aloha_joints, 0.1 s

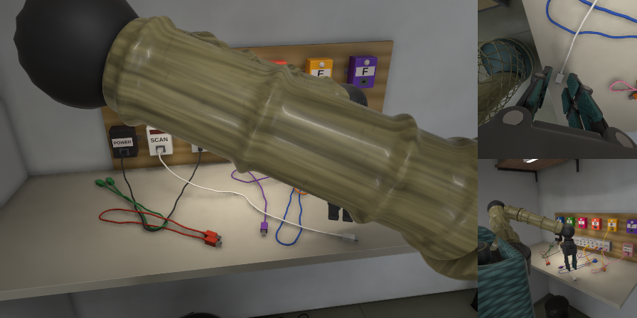R joints 111 4 -85 139 76 -67 58, 207 -604 90, -8 3 -100, -29 -96 0, 30. Torso joints 610. Base. Camera 386 39 527, 6 -89 -44, -100 -6 -3
[1.942, 0.072, -1.476, 2.428, 1.327, -1.172, 1.016, 0.27, 0.610, 0.000, 0.000, 0.000]

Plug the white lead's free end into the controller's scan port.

[1.894, 0.105, -1.414, 2.400, 1.369, -1.148, 1.038, 0.27, 0.610, 0.000, 0.000, 0.000]
